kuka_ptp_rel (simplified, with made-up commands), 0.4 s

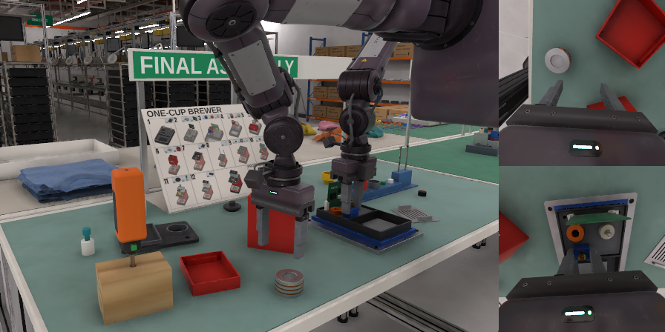R joints 100 -1 -125 111 -54 -3 19, 304 20 58, 0 0 -100, 0 -100 0, 29. L joints 96 86 -131 136 -63 -25 54, 244 300 58, 0 0 -100, 98 18 0, 73. Torso joints 790. Base. Camera -271 778 374, 77 -60 -23, -61 -79 1

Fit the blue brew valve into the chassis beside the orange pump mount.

R: PTP_REL {A1 1.09, A2 0.36, A3 1.05, A4 1.07, A5 -0.91, A6 0.60, A7 0.65}
R: GRIP(39.9)
L: PTP_REL {A1 -0.03, A2 0.14, A3 -0.06, A4 0.21, A5 0.02, A6 -0.23, A7 0.03}
